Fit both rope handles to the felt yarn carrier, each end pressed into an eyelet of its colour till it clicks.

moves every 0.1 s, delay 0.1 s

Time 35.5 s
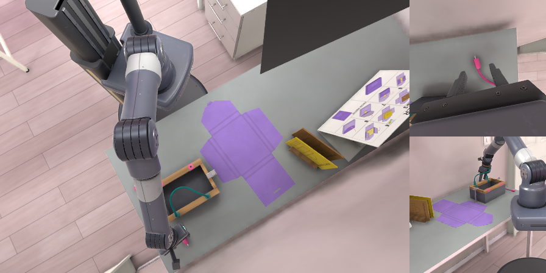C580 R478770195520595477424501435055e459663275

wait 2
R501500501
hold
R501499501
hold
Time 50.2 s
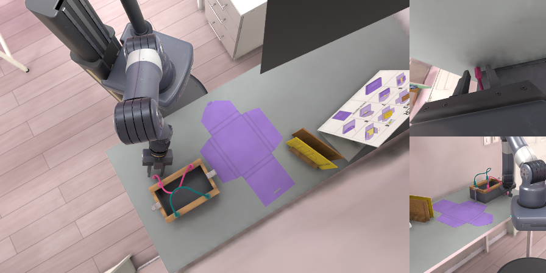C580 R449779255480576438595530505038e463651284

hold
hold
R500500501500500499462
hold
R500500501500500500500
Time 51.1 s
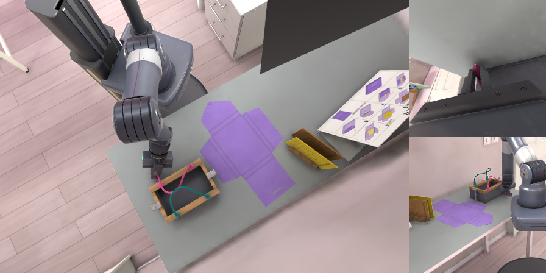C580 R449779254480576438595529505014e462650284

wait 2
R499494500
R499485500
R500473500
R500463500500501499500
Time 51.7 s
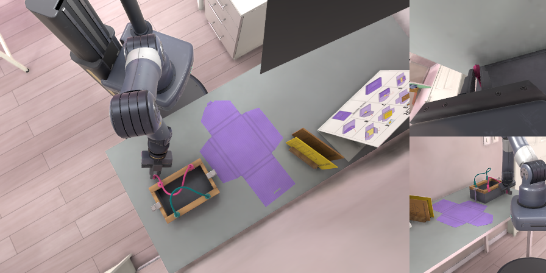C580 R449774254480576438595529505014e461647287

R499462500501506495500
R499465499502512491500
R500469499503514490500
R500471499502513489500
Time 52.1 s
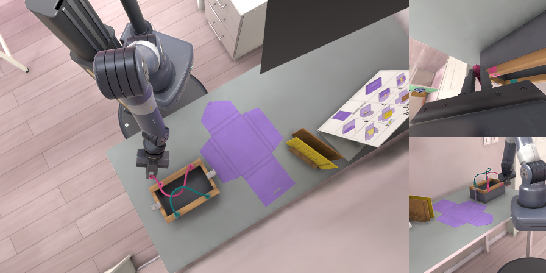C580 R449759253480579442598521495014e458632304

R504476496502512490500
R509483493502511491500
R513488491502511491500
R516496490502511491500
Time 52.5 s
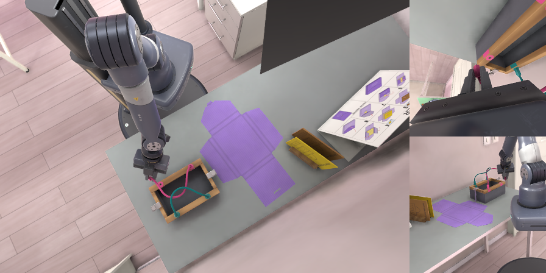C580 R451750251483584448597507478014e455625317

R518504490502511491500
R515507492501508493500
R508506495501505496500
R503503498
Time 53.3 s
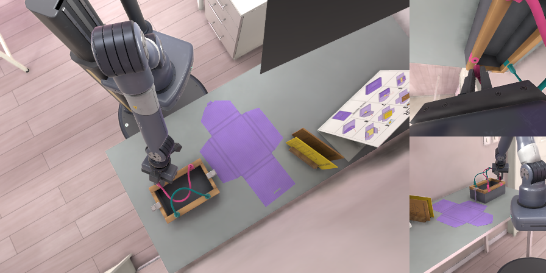C580 R458752247486587453593495464014e458627314

R499506499
R499507500
R500507500
R500508500
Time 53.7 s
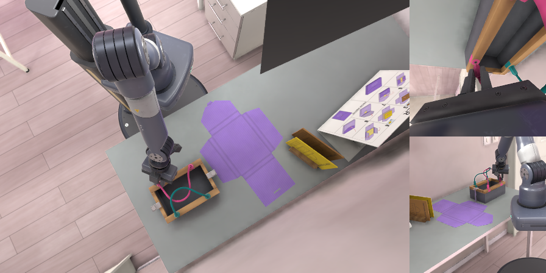C580 R458754247486587453593495464014e458628312

R500508500
R500510501501500499500
R500513501
R500515501
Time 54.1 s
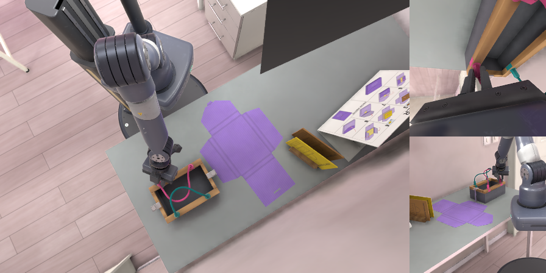C580 R458757247486587452593495464014e459629309

R500515501501500500500
R500515501
hold
hold
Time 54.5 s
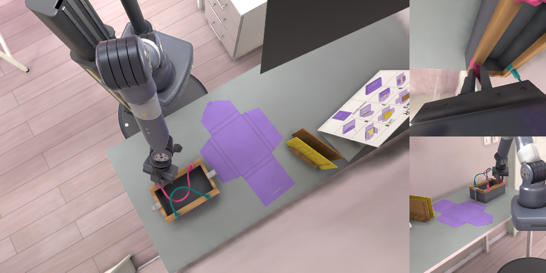C580 R458757247485586451593495464014e459630308

R500511501
R500507501
R500502501
R500499501
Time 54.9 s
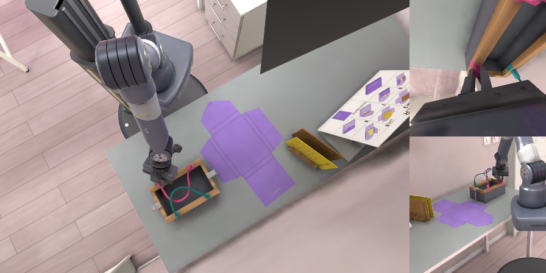C580 R458757247486586452593495464014e459630308

R500498501
hold
hold
R500499501
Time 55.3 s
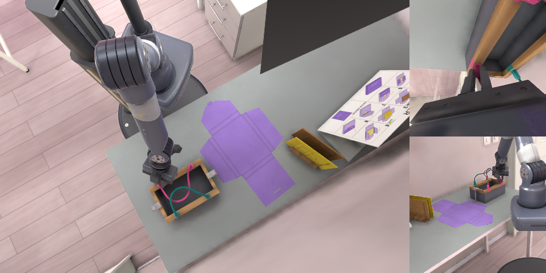C580 R458757247486587453593495464014e459630309

R500500501500500500522
hold
hold
hold
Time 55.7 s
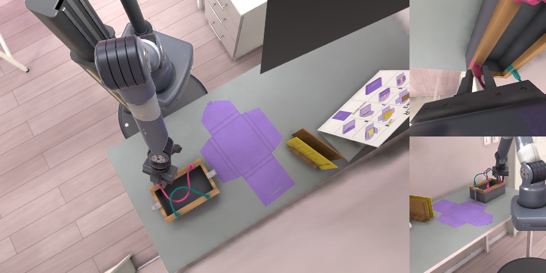C580 R458757247486587453593495464030e459630309

hold
hold
R500499500
R501495502
R501489505
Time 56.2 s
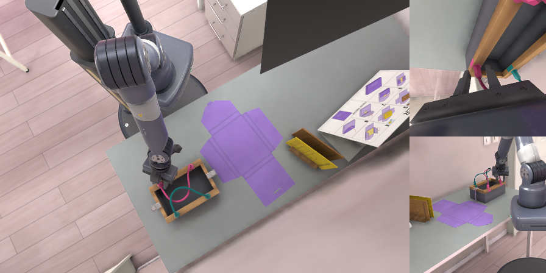C580 R458757247486587453593495464036e459630309

R502478509
R504469512
R505461516
R505458518
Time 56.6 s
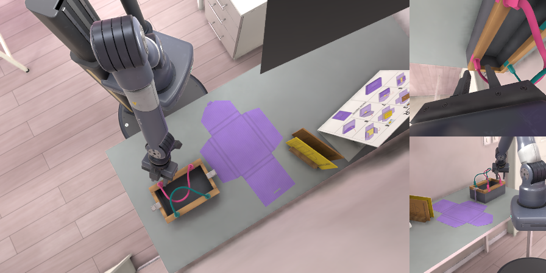C580 R459749250486587453593495464036e457625319

R505460517
R505465515
R504475510
R502485506
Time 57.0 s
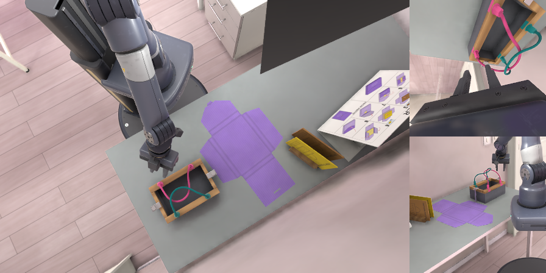C580 R461732258486587453593495464036e453619340

R501494502
R500498500
hold
hold
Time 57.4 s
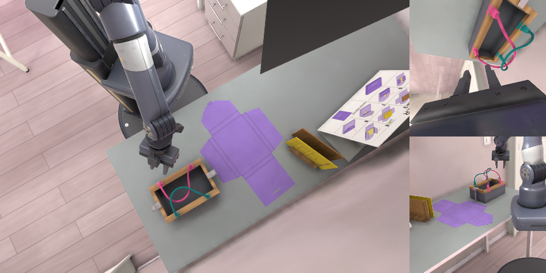C580 R462727260486587453593495464036e452618345

R501499505
R503497510
R507495519
R511493527
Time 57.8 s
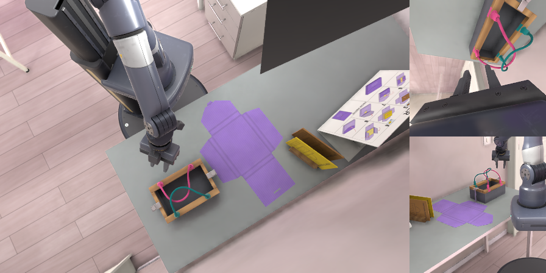C580 R463726264486587453593495464036e451618349

R512491532
R511491530
R508494522500500500500
R504497513
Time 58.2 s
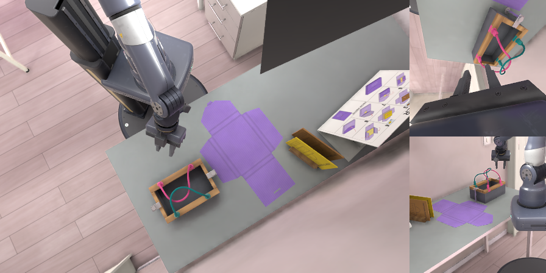C580 R467723276486587453593495464036e446618359

R502499506
R501500502
hold
hold
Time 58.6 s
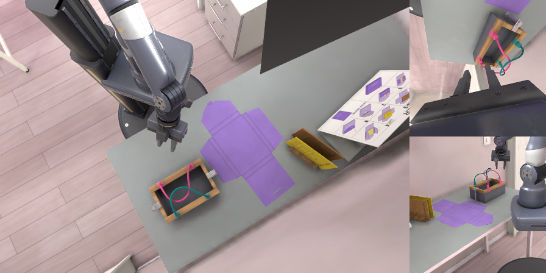C580 R468723278486587453593495464036e444618362

hold
hold
hold
hold
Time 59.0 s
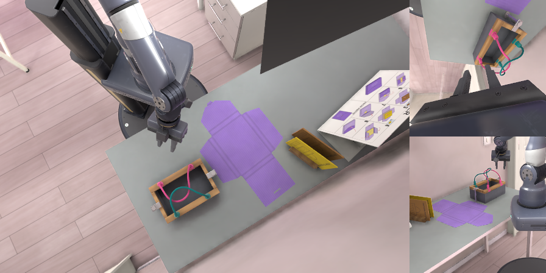C580 R468723278486587453593495464036e444618362

hold
hold
hold
hold
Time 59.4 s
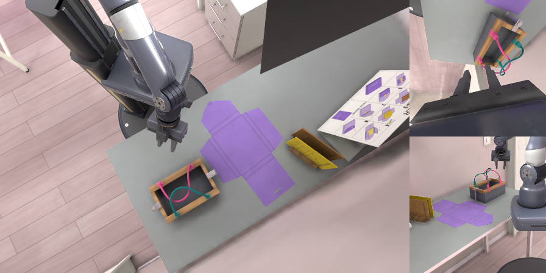C580 R468723278486587453593495464036e444618362

done
